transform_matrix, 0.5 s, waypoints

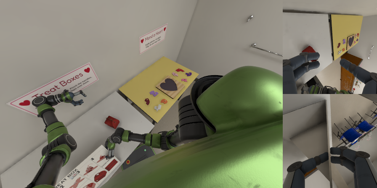R 239 186 932, -52 63 -58, -83 -24 50, 0, tips 0 -8 129, 12 7 130, -12 7 130. L 674 155 1158, 2 -67 -74, 2 -74 67, 45, tips 0 32 130, 12 -31 131, -12 -31 131. Base. Camera 96 -35 1810, 49 -29 -82, -51 -86 0
right matrix: -0.172 -0.835 -0.523 0.239 -0.742 -0.240 0.626 0.186 -0.648 0.496 -0.578 0.932; gripper: 0.000; thumb: 0.000 -0.008 0.129; index: 0.012 0.007 0.130; middle: -0.012 0.007 0.130
left matrix: 1.000 0.022 0.021 0.674 0.030 -0.741 -0.670 0.155 0.001 0.671 -0.742 1.158; gripper: 0.045; thumb: 0.000 0.032 0.130; index: 0.012 -0.031 0.131; middle: -0.012 -0.031 0.131
base: 0.000 0.000 0.000

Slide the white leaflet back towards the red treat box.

right matrix: -0.182 -0.832 -0.525 0.267 -0.740 -0.235 0.630 0.087 -0.647 0.503 -0.573 0.932; thumb: 0.000 -0.003 0.125; index: 0.012 0.003 0.128; middle: -0.012 0.002 0.128
left matrix: 1.000 0.022 0.021 0.674 0.030 -0.742 -0.670 0.155 0.001 0.670 -0.742 1.158; gripper: 0.046; index: 0.012 -0.032 0.131; middle: -0.012 -0.030 0.131
